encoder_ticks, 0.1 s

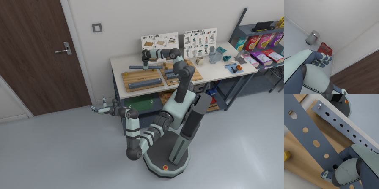R joints 149 9 7 88 29 -57 -148, 523 -306 951, 35 -55 -76, -44 62 -65, 6, tips 12 26 104, 15 44 104, 3 46 104, -10 42 101. L joints 159 83 79 125 85 21 61, 463 396 1181, 93 -38 -5, -34 -88 34, 81, tips 13 10 103, 18 -89 104, 3 -89 105, -11 -90 102. Torso joints 598. Base. Camera -112 813 2081, 32 -55 -77, -83 -55 4
3739,2153,2127,3049,2375,1399,360,6,12,26,104,15,44,104,3,46,104,-10,42,101,3854,2987,2952,3466,3015,2282,2741,81,13,10,103,18,-89,104,3,-89,105,-11,-90,102,598,0,0,2048

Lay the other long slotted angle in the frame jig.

3716,2133,2114,3007,2325,1384,279,0,14,57,89,16,32,99,3,42,103,-10,39,100,3855,2988,2952,3467,3015,2281,2741,81,13,10,103,18,-89,104,3,-89,105,-11,-90,102,599,0,0,2048
